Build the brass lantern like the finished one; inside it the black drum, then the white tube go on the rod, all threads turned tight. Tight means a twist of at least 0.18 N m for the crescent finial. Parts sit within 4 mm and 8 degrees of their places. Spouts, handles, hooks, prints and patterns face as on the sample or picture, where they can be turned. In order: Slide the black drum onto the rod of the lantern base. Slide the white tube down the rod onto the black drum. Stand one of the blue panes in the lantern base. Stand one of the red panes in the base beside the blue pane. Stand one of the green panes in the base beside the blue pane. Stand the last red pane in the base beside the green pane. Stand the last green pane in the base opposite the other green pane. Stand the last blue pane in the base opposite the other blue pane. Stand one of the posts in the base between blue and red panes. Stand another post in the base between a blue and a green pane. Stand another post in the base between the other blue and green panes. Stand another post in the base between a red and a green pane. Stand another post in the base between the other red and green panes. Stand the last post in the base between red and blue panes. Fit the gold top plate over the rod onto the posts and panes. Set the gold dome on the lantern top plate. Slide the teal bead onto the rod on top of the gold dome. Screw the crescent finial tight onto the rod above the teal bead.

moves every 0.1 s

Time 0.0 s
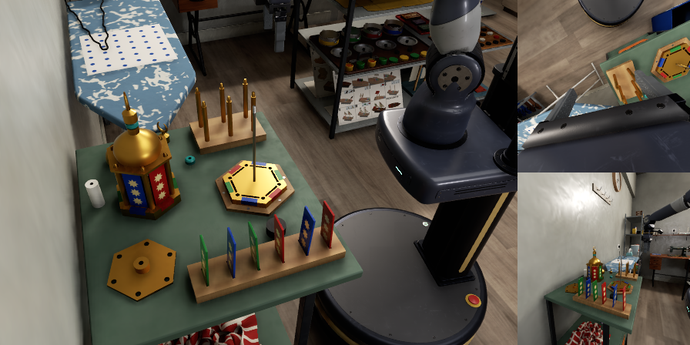C543 R512616489500600501520501402110e587529466

hold
B504503506
B512509521
B522517538
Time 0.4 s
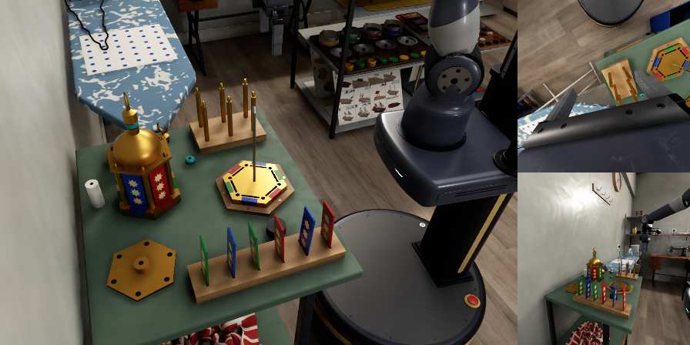C543 R508616481500600500524500403110e586529463

R499500498 B528521547
B528521545
B519514532
B508506514
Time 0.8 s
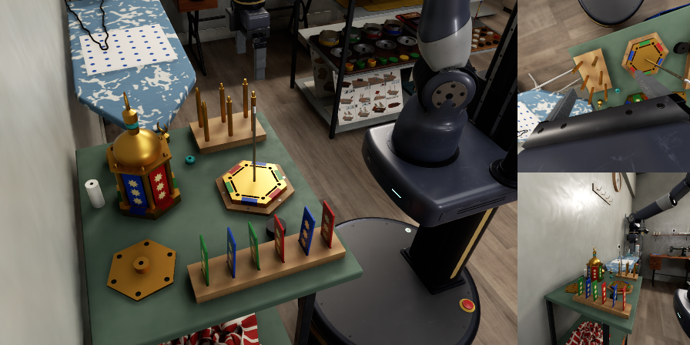C543 R498617457500600501535501406110e577529448

hold
hold
hold
hold
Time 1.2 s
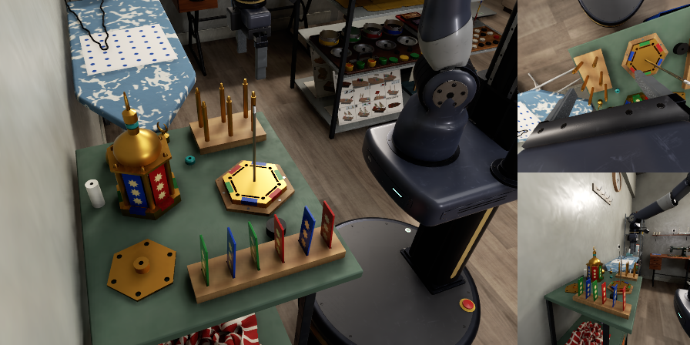C543 R499616459500600501535501406110e577529448

hold
hold
R506504493500500500460
R512509484499498501460
R519514474498494505460
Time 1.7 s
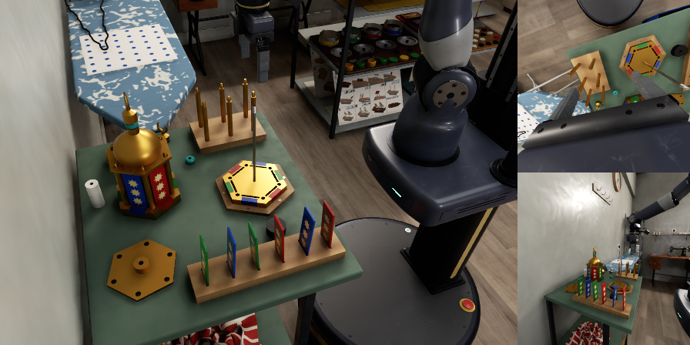C543 R501618455500600500536500407096e579528447

R524517467497491508460
R527519463495487511465
R527520461493483512500
R526521460491482513500
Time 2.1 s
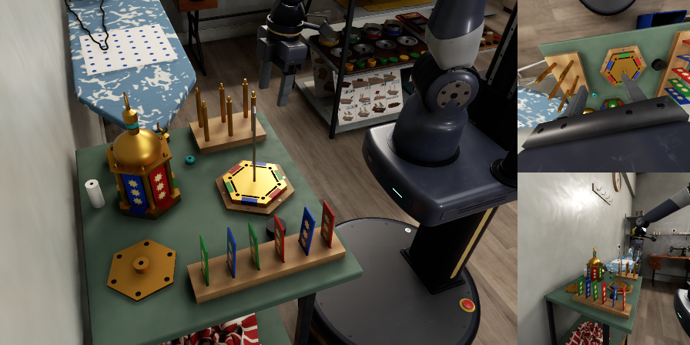C543 R512627440485599492553501415060e593526445

R525522458490482512500
R523523457489482512500
R519523457489482511500
R514521460489483509500
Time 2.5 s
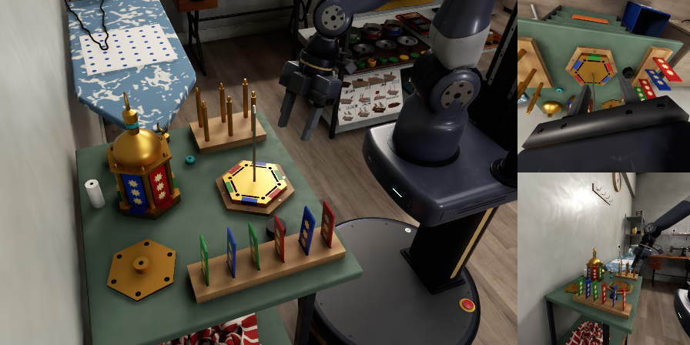C543 R521637421473592472573501432052e599526445

R508520462489485508500
R502518464489486507500
R496517466490487506500
R489516468490487505500
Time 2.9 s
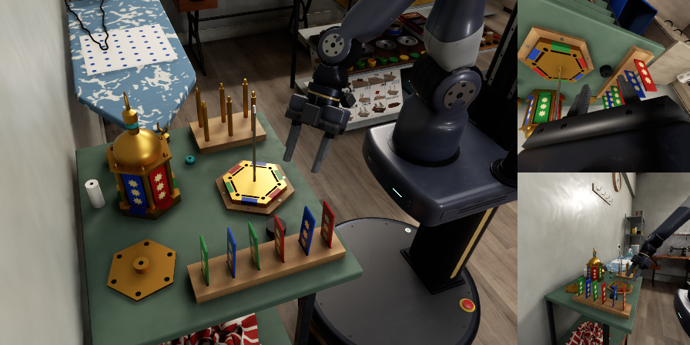C543 R523645405472584453586500449052e587527442

R483516469490487505500
R478519468489488505500
R476523468490489504500
R481524475493492502500
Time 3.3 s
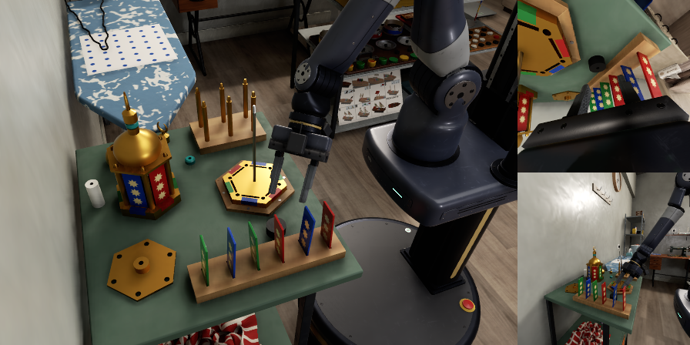C543 R515654392477575437594500465052e564534437

R489522485
R495514494
R498506498499500501500
R499502500
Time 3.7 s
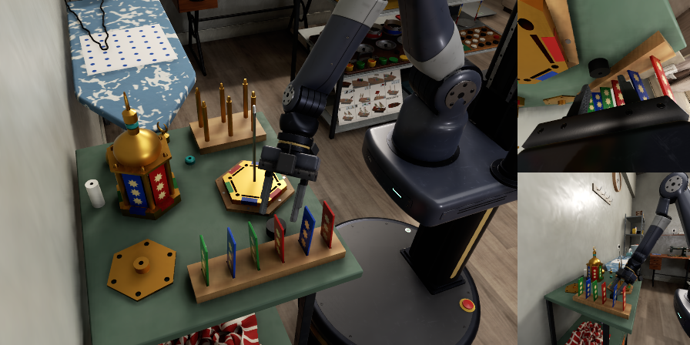C543 R512660388478572434595500468052e554539433

hold
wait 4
R501499501
hold
hold
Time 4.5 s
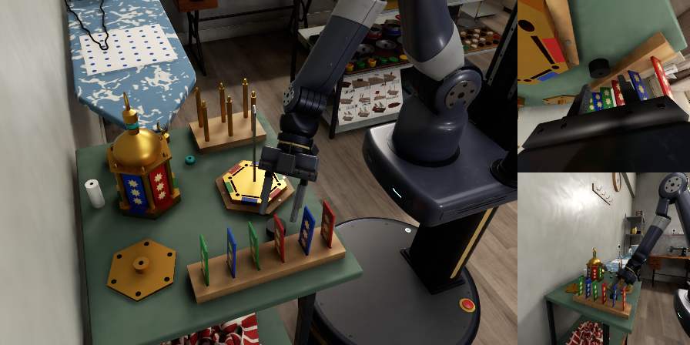C543 R512660388478572434595500468052e553539433

hold
R500509500
R500518500
R499519500
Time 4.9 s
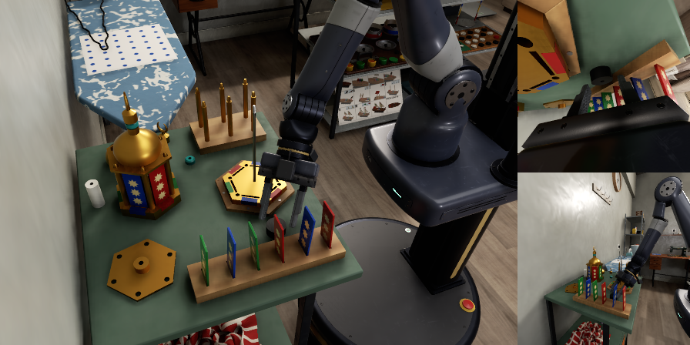C543 R512665388478572434595500468052e550542432

R499515500
R500509500
hold
hold
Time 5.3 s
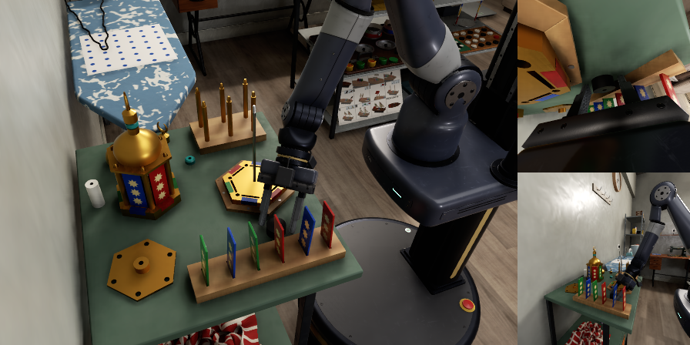C543 R512669387478572434595500468052e545545431

R501499501500500500460
R500500501500500500460
R500500500500500500460
R500500500500500500460
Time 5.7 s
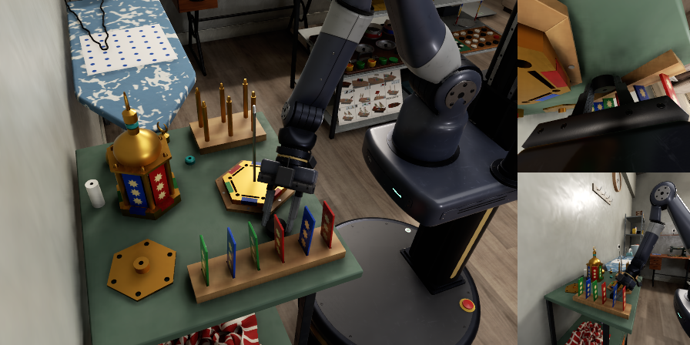C543 R512669387478572434595500468039e545545431

hold
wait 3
R501489501
R500477501
R500464501
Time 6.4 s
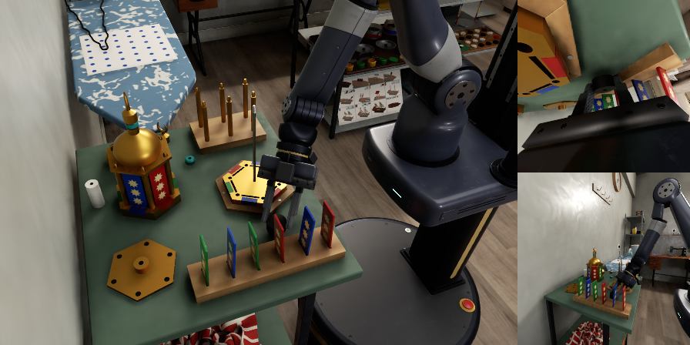C543 R512664388478572434595500468039e550542432

R500455501500502500500
R500449503500503500500
R499447505500504500500
R497448508499505500500
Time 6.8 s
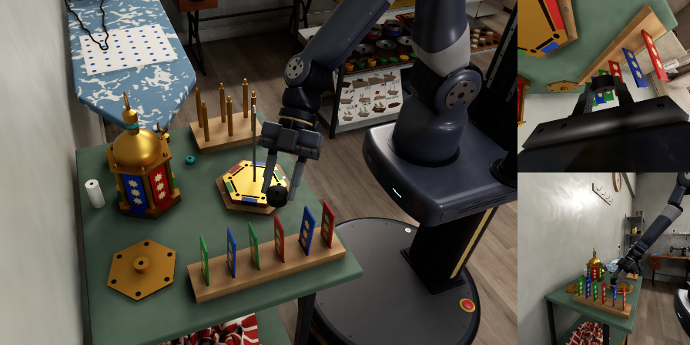C543 R511643389475572436594500465039e571531438

R497451510499505500500
R495453513499504500500
R494457517500504500500
R492463521500504500500
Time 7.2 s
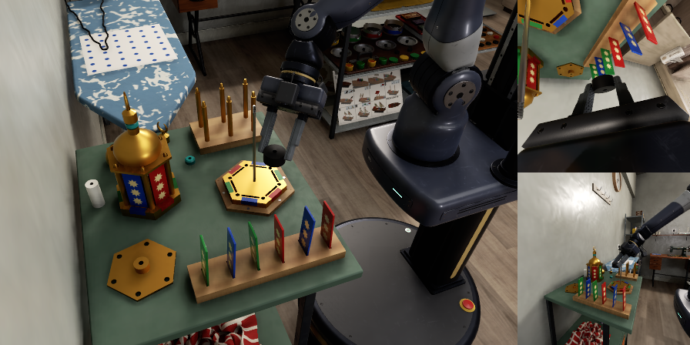C543 R509623394471572437591500458039e590527443

R491469524500504500500
R489475528499504500500
R488479532499504500500
R487484535500503500500
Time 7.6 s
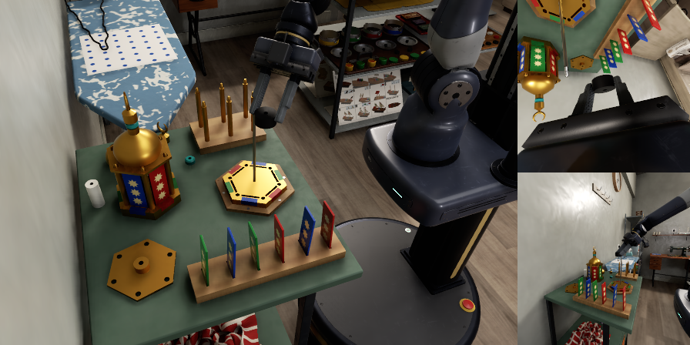C543 R505612406467572438588500453039e596526445

R487489536500502500500
R490499527500502500500
R494507516
R497508506
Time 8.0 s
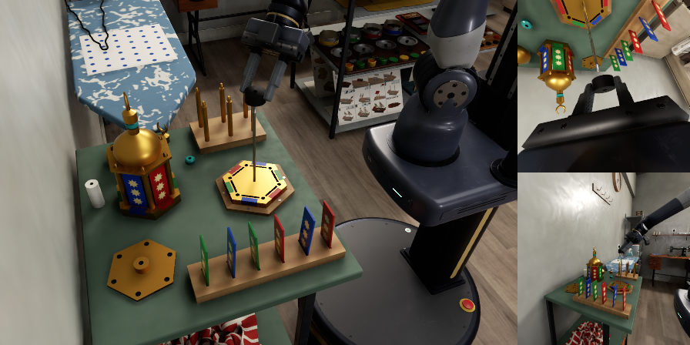C543 R501611418466572439587500451039e593526445

R499505502
hold
hold
hold
R500501501
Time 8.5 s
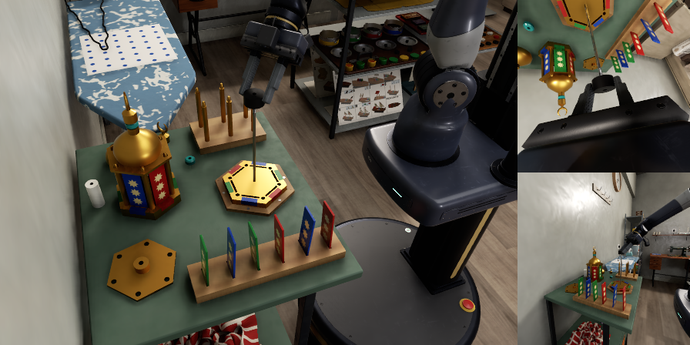C543 R501612418466572439587500451039e592526446

R500503501
R500505501
R500505501501499500500
R500505501
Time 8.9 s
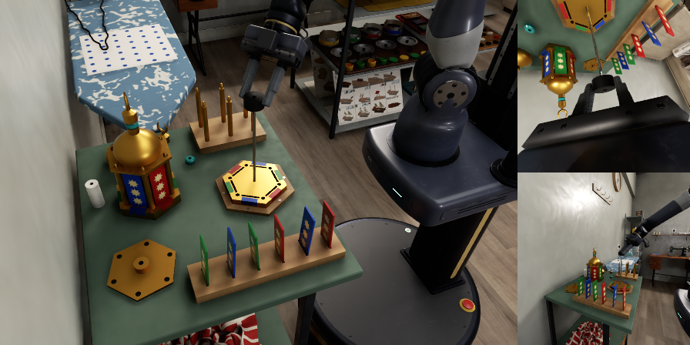C543 R501614419466572440587501451039e591526446

R500505500500500500500
R500505500
R500505500
R500505500
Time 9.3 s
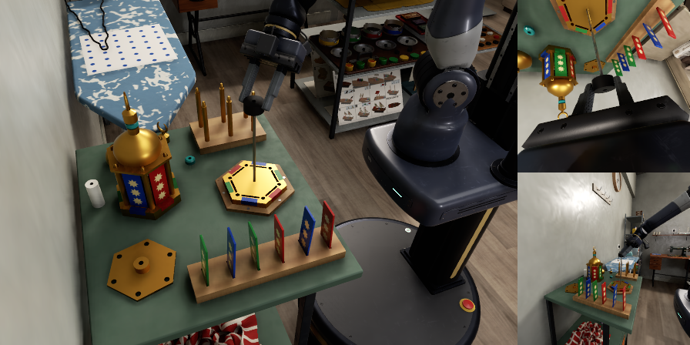C543 R501617419466572440587500451039e590527446

R501505500
R501505501
R500505501
hold
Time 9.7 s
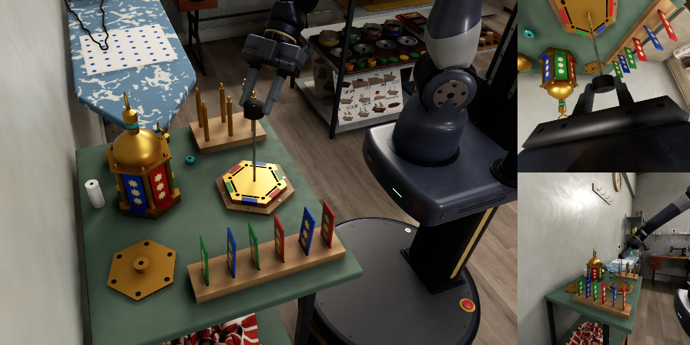C543 R501619419466572440587500451039e588527446

R500501500
hold
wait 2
R500511500
R500523500
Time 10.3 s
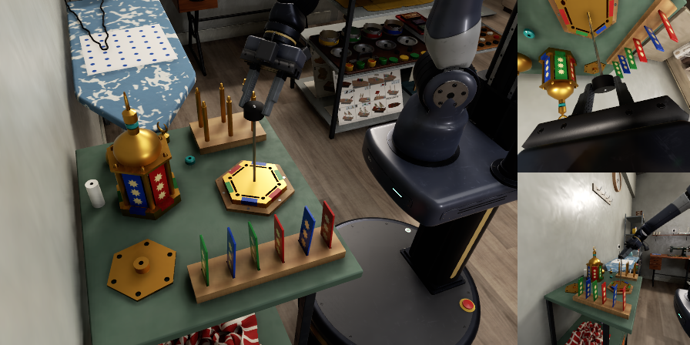C543 R501621418466572440587500451039e587527446

R500534500
R500541501
R500546501
R500546501
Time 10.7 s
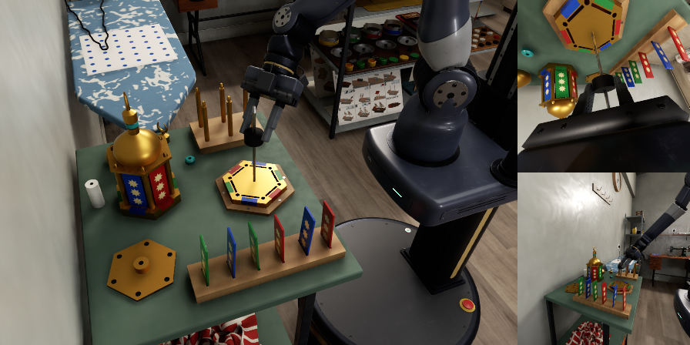C543 R501637418466572439587500451039e573530448

R501546500
R501544500
R501540500
R500533501
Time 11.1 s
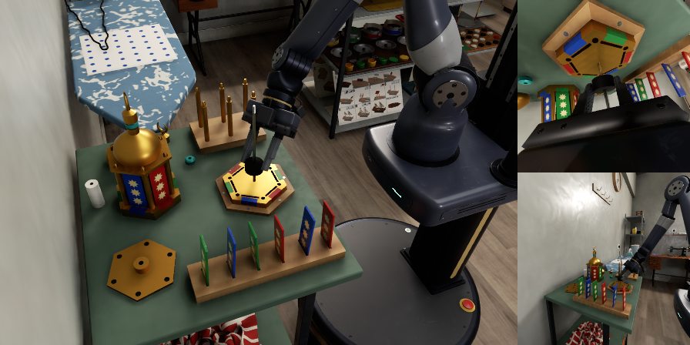C543 R501657418466572439587500451039e555538450

R500523501
R500513501
R501505500
hold
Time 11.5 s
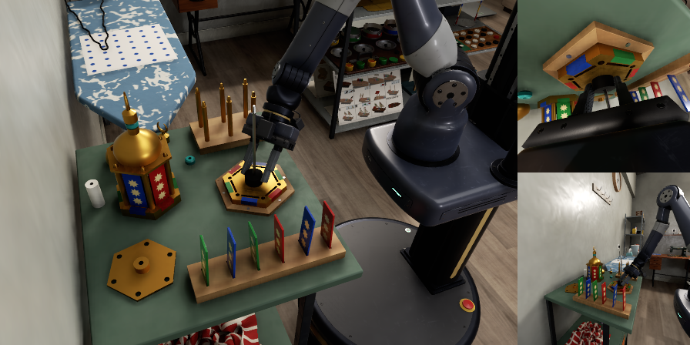C543 R500663418466572439587500451039e548542451

hold
R500500500
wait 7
R500500500500500500510
R500500500500500500507
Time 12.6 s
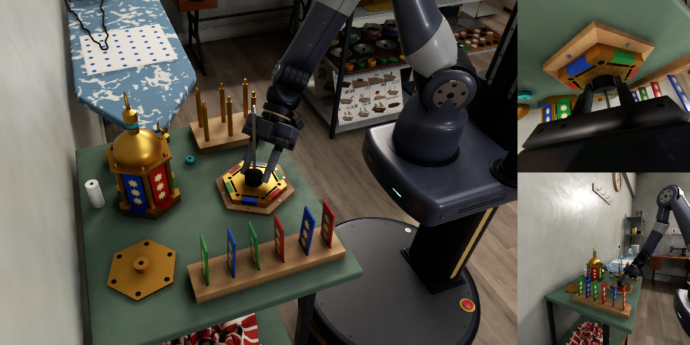C543 R500663418466572439587500451045e548542451

hold
hold
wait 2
R505492507
R509484514
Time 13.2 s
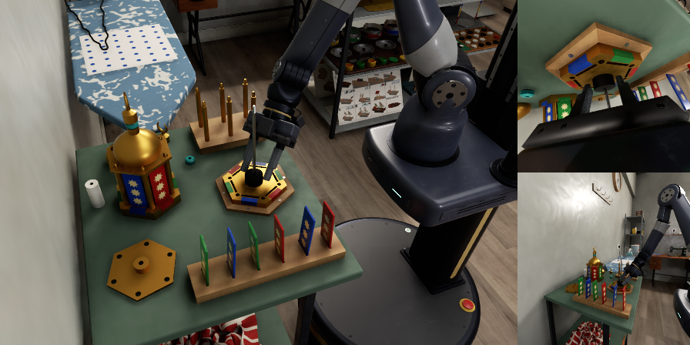C543 R501661420466572439587500451046e550541451

R512473521
R511465524500500499500
R508460524498503496500
R504461520495507491491
